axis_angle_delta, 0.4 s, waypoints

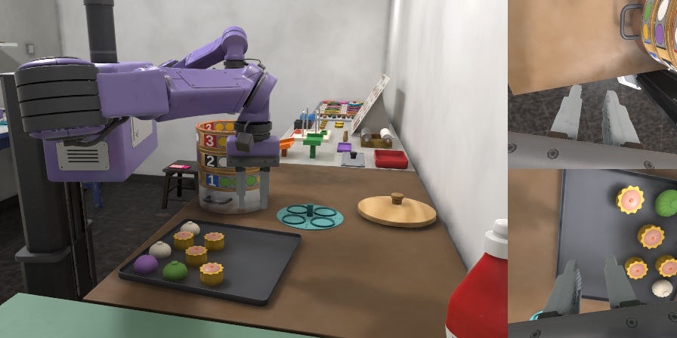R 399 -272 1031, 0 -1 -100, -100 -2 0, 31. L 346 322 1126, 0 -1 -100, -57 -82 1, 28. Base. Camera 396 -1025 1303, 1 96 -27, 100 -1 0

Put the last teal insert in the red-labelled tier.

right position: 7.6 13.6 -3.9; rotation: 0.74 -0.67 -0.02 0.6
left position: -2.8 6.7 -3.4; rotation: 0.92 0.39 -0.06 0.5
